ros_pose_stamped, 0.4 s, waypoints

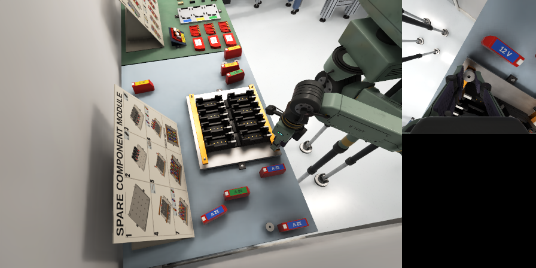R 493 168 925, 0 0 -100, 85 53 0, 23. Base. Camera 805 451 1596, -8 -48 -87, -98 19 -2
pose: {position: {x: 0.4934, y: 0.1685, z: 0.9253}, orientation: {x: -0.487, y: -0.873, z: 0.001, w: 0.000}}
gripper: {position: 0.0227}
base: {forward: 0.0000, left: 0.0000, turn_left: 0.000}

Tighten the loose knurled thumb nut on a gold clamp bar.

pose: {position: {x: 0.4933, y: 0.1684, z: 0.9253}, orientation: {x: -0.837, y: -0.547, z: 0.001, w: 0.001}}
gripper: {position: 0.0192}
